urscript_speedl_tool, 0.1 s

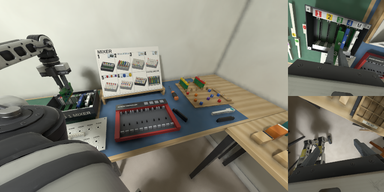R 475 209 -152, 0 100 0, 77 0 -64, 110. L -430 276 444, 2 100 -6, 96 -1 27, 14. Base. Head 40 37. Camera 457, 0 61 80, 100 0 0

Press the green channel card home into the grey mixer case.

speedl(in_tool([0.000, 0.000, 0.000, 0.00, 0.00, 0.00]), a=5) # right
rq_move(0) # right
speedl(in_tool([0.010, -0.010, 0.111, 0.00, 0.00, 0.00]), a=5) # left
rq_move(255) # left
set_base([0.000, 0.000, 0.00])
set_head([0.00, 0.00])
